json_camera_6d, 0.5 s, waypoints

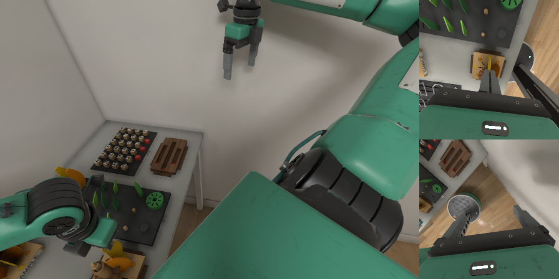R 91 -214 561, 0 70 71, 67 -52 52, 110. L -253 256 461, 0 70 71, 98 13 -13, 2. Base. Camera 653, 0 -70 -71
{"right": {"position": [0.091, -0.214, 0.561], "rotation": [-0.738, -0.480, 0.474, 0.675, -0.524, 0.520], "gripper": 0.110}, "left": {"position": [-0.253, 0.256, 0.461], "rotation": [0.184, -0.699, 0.691, 0.983, 0.130, -0.130], "gripper": 0.002}, "base": [0.000, 0.000, 0.000]}

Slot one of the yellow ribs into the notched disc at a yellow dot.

{"right": {"position": [0.091, -0.214, 0.561], "rotation": [-0.738, -0.480, 0.474, 0.675, -0.525, 0.519], "gripper": 0.110}, "left": {"position": [-0.255, 0.264, 0.460], "rotation": [0.185, -0.700, 0.690, 0.983, 0.130, -0.131], "gripper": 0.000}, "base": [0.000, 0.000, 0.000]}
